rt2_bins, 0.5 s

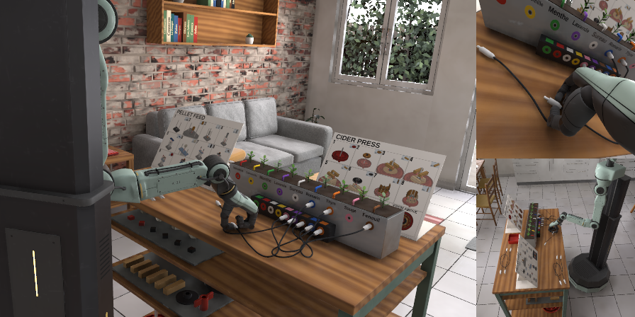R 378 -323 848, 6 15 -99, 62 -78 -8, 3, tips 22 40 129, 24 71 130, 8 52 90, -13 48 80. Base. Camera -909 -567 1468, 94 18 -28, 20 -98 5

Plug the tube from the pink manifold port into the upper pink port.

0 128 128 128 128 128 128 255 129 139 123 130 118 122 128 128 125 128 128 126 128 128 128
